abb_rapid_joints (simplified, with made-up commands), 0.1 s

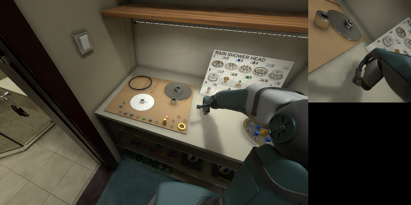R joints 0 9 123 10 -6, 553 13 25, 3 -6 -100, 100 8 2, 4, tips 18 33 106, 18 60 108, 6 44 65. Torso joints 478. Base. Camera 19 193 581, 68 17 -72, 24 -97 0
MoveAbsJ [-0.1,8.6,123.5,9.6,-5.9], v10, fine, tool0;
g_MoveTo 4.2;
Set_thumb [17.9,32.8,106.0];
Set_index [18.1,59.5,108.1];
Set_middle [6.3,44.4,65.4];
Set_torso [477.6];
Set_base [0.0,0.0,0.0];

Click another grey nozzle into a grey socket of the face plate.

MoveAbsJ [5.5,5.2,127.0,9.5,-6.0], v300, fine, tool0;
g_MoveTo 0.5;
Set_thumb [18.4,35.0,104.9];
Set_index [19.3,56.1,106.2];
Set_middle [6.3,44.5,65.3];
Set_base [-0.1,0.0,0.0];
